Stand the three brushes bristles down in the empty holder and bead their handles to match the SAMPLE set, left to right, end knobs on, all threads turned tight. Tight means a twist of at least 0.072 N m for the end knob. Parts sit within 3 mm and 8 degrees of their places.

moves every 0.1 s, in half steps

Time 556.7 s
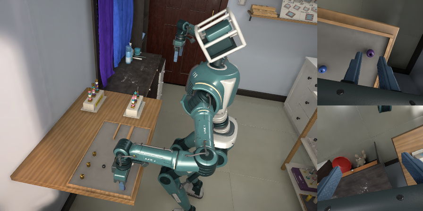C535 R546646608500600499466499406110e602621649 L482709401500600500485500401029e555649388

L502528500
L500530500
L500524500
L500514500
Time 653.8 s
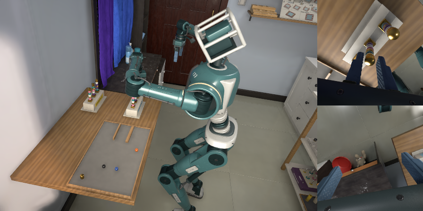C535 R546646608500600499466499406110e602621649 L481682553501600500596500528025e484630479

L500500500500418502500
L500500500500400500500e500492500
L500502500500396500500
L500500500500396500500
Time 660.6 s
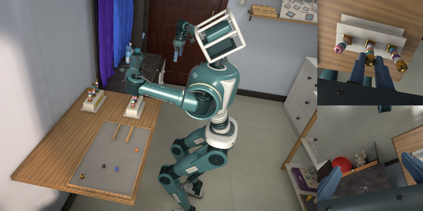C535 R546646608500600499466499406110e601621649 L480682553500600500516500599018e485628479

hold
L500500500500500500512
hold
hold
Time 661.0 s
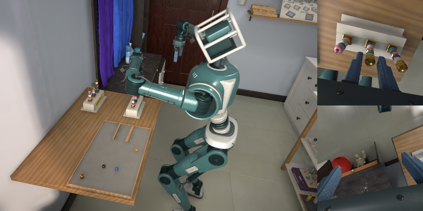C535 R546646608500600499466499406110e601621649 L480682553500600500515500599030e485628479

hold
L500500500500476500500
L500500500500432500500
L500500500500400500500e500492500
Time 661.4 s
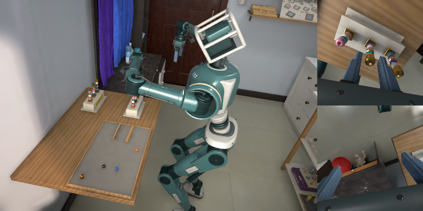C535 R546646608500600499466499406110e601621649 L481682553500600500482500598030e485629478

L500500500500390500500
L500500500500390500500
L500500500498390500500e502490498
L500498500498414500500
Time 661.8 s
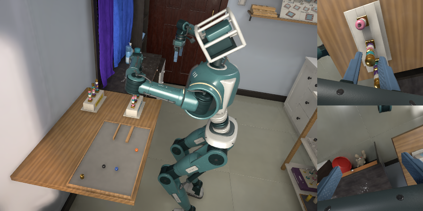C535 R546646608500600499466499406110e602621649 L480682553500600500417500555030e485627478

L500498500500458500500
hold
hold
hold
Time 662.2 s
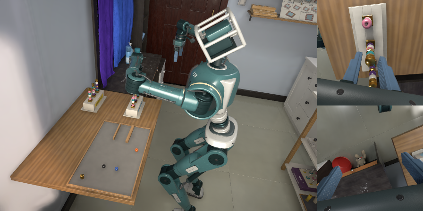C535 R546646608500600499466499406110e602621649 L480682553500600501411500546030e485626478

L500472500500490500500
L499448494500480500500
L490452467498472500500
L480476438498468500500
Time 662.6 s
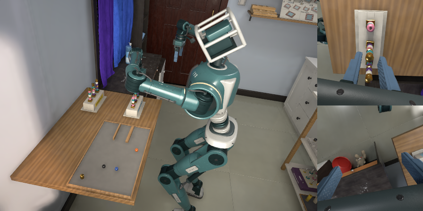C535 R546646608500600499466499406110e602621649 L479674549500600500405500531030e485622475

L471498415500464500500e495492416
L467512401500464500500
L465516398500464500500
L465520398500464498500
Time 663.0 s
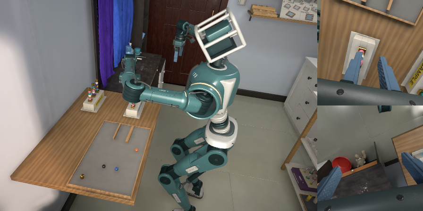C535 R546646608500600499466499406110e602621649 L472676527500600501400500504030e485623456

L467522397498464498500
L467522397498464500500e521510413
L465522400498464500500e526506418
L465522400500462500500
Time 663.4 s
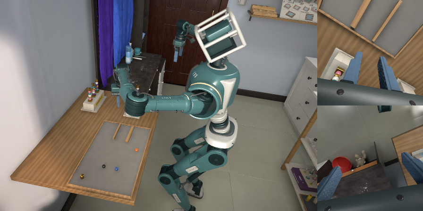C535 R546646608500600499466499406110e602621649 L465681505500600500403500477030e489626436

L465524400500462500500
L467524397498464500500
L465524398498464500500
L465524400500464500500
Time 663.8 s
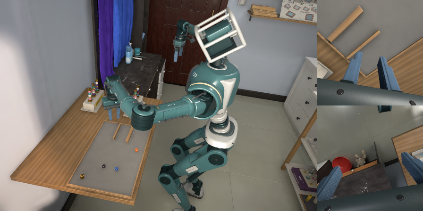C535 R546646608500600499466499406110e602621649 L457686482500600500413500450030e497630421

L465524400500464500500e536510451
L465522400498464500500e535506457
L465522400498464500500e532508464
L467522399500464500500
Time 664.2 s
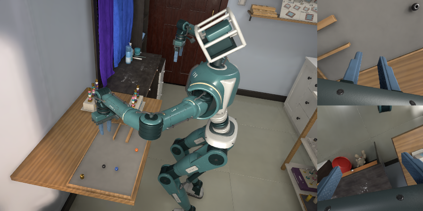C535 R546646608500600499466499406110e602621649 L450691460500600500430500429030e505632411

L467522397500464500500
L465524398500464500500
L465526400498464500500
L465526400498464500500
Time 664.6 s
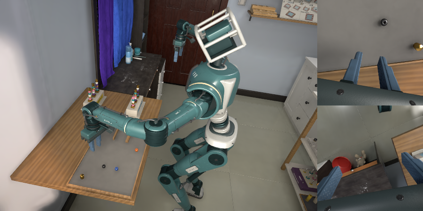C535 R546646608500600499466499406110e602621649 L443697438501600500452500412030e510635406

L465528402498464500500
L466532406500464500500
Re500500500 L471534417500468502500e493504507
L477532432498472502500
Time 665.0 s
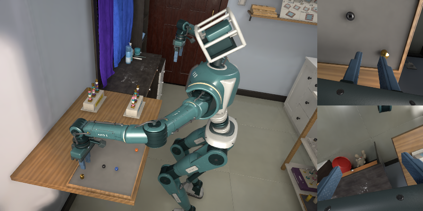C535 R546646608500600499466499406110e602621649 L436704418501600500476501403030e510636406

L482522452498480502500
L488518469500488500500
L494510483500494500500
hold
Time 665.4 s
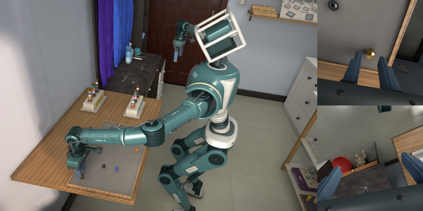C535 R546646608500600499466499406110e602621649 L434707412501600501484501401030e508638408

hold
hold
L498516500
L498534500
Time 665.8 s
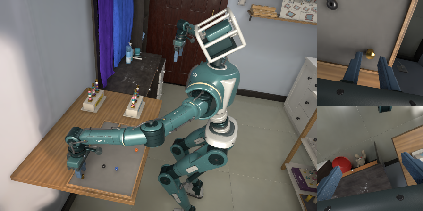C535 R546646608500600499466499406110e602621649 L434709412500600500484500401030e507638408

L500538502
L500530500
L502516500
hold
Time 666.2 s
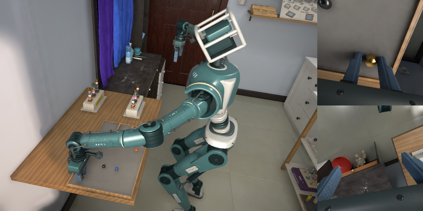C535 R546646608500600499466499406110e602621649 L434715412500600500484500401030e506640409

L500500500
L500500500498498500482
L500500500
L500500500500500500500
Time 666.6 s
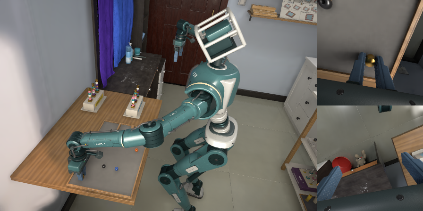C535 R546646608500600499466499406110e602621649 L434714412500600500485500401018e507640409

hold
L500500500
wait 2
L503474508
L506450519
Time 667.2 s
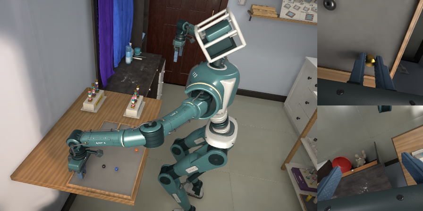C535 R545646608500600499466499406110e602621649 L435711413500600500485500401018e507640409

L518448548
L528460579
Re500500500 L534468593e509484491
L534470594
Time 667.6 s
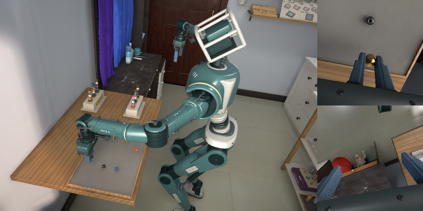C535 R546646608500600499466499406110e602621649 L440702430500600499484499401018e510636406

L534470594
L534470594
L534470594
L534470594
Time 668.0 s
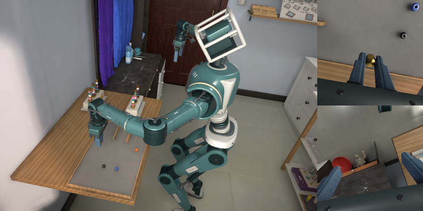C535 R546646608500600499466499406110e602621649 L448696451500600500485500401018e509635407

L534470594e475484525
L534470594
L532470595
L532470595500500500500
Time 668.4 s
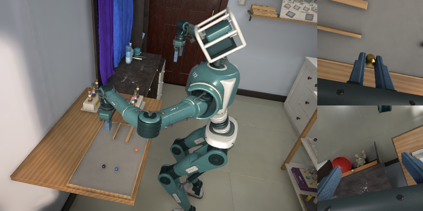C535 R546646608500600499466499406110e602621649 L455689472500600500485500401018e503632413

L534470594
L534470594e464480551
L534470593e466476553
L534470593e465480561
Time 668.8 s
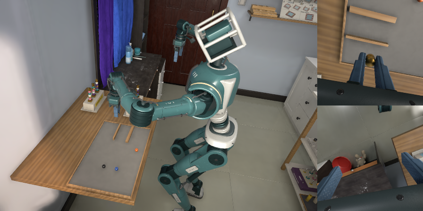C535 R546646608500600499466499406110e602621649 L462682492500600500485500401018e495627423

L534472594e466482567
L532474597e469480572
L532476597e472480578
L534480596500500500500e476482580
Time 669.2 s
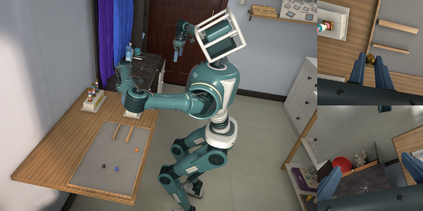C535 R546646608500600499466499406110e602621649 L469677514500600500485500401018e488623439

L534484594
L534488593
L529494583
L523498570
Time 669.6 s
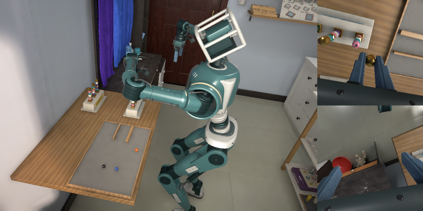C535 R546646608500600499466499406110e602621649 L476675533500600499485499401018e485621457

L516500550
L512502533
L506502515
hold
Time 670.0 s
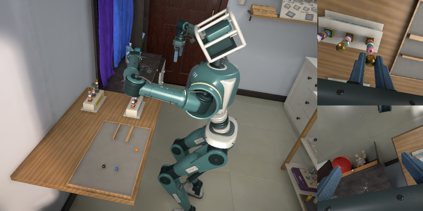C535 R546646608500600499466499406110e602621649 L478675539500600500485500401018e484621464

hold
L500512500e500500500
L500524500e500502498
L500524500e498510500
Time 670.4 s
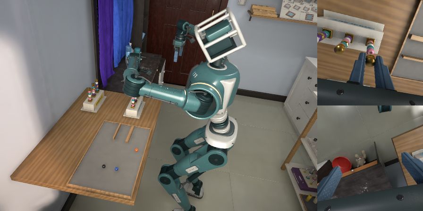C535 R546646608500600499466499406110e602621649 L478678539500600500485500401018e484621464

L500518500e498510500
L500514500
L500514500
L500512500
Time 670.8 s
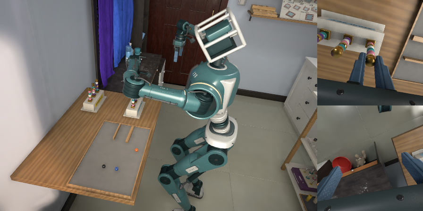C535 R546646608500600499466499406110e602621649 L478681539500600500485500401018e484623464

L500510500
L500506500
hold
hold
L500504500500544500500
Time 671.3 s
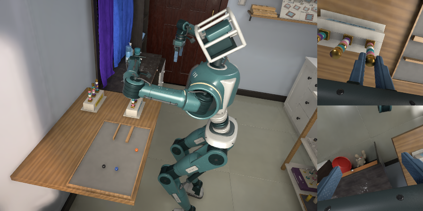C535 R546646608500600499466499406110e602621649 L478682539500600500485500401018e484624464

L500502500500586500500
L502502500500602498500e500504498
L500502500500604498500
L500502500500604498500
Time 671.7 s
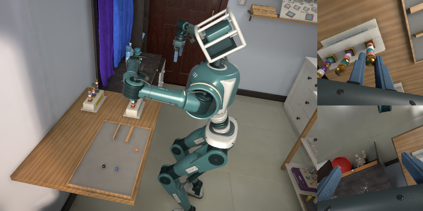C535 R546646608500600499466499406110e602621649 L478682539500600500424500435018e484625465

L500502500502604500500
L500502500502604500500e500504496
L500502500500604498500
L500502500500604498500
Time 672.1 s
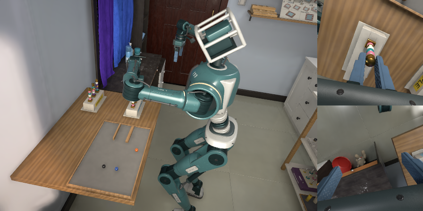C535 R546646608500600499466499406110e602621649 L478682539500600500400500507018e483627464

L500502500500604500500e500504498
L500502500500604500500
L500502500500604500500
L500502500502604500500
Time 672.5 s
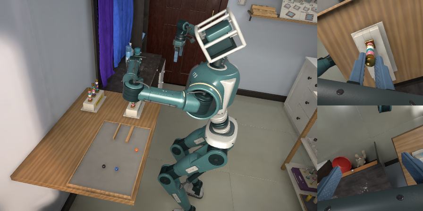C535 R546646608500600499466499406110e602621649 L478682539500600500434500575018e483628464

L500502500502604498500e500504496
L500502500500602498500
L500502500500604500500
L500502500502604500500e500504498
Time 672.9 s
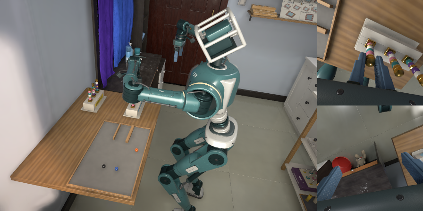C535 R546646608500600499466499406110e602621649 L478682539500600500506500600018e483630464

L500502500502604500500
L500502500500604500500
L500502500500604500500
L498502500500604498500e500500500
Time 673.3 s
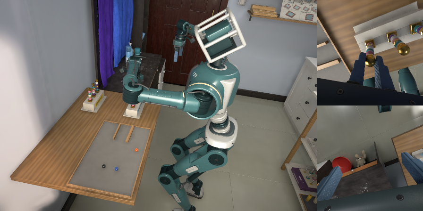C535 R546646608500600499466499406110e602621649 L478682539500600500575500567018e483631464

L500502500502596498500
L500502500502560500500
L500502500500522500500
hold
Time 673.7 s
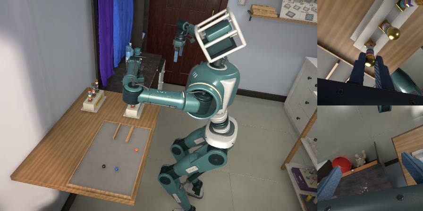C535 R546646608500600499466499406110e602621649 L478682539500600500597500526018e483631464

hold
L500502500500500500510
L500502500500500500507
hold
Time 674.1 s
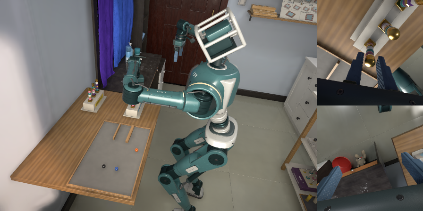C535 R546646608500600499466499406110e602621649 L478683539500600500597500526025e483631464

hold
L500498500500492500500
L500498500500456500500
L500500500500416502500
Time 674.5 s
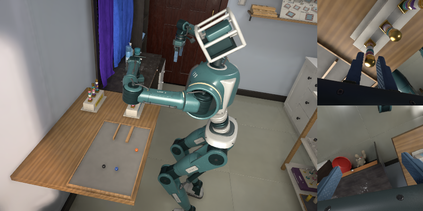C535 R546646608500600499466499406110e602621649 L478682539500600500592500539025e483631464

L500500500500398502500e500494502
L500500500500396500500
L500500500500396500500e500494502
L498500500498396500500
